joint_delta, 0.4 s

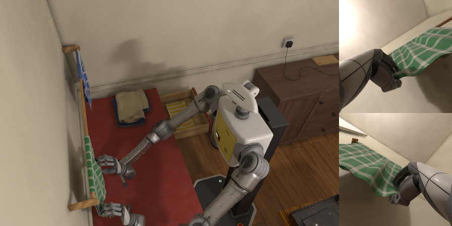R joints 48 14 -43 39 -125 -77 162, 801 -59 1080, 93 11 36, -35 -4 93, 42, tips 14 22 134, 25 79 136, 6 81 136, -11 82 132. L joints 44 26 -44 46 -121 -76 167, 803 182 1084, 93 -9 36, 35 -3 -93, 30, tips 15 -30 133, 24 -75 135, 6 -76 135, -11 -78 132. Torso joints 765. Base. Camera 644 762 2328, -19 -65 -74, -96 27 0

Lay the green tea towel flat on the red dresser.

R502495499483498491509458t505542485i498475493m500484496r500490500 L501495499486497492508496t500495499i500503499m500503500r500508500 B500500500
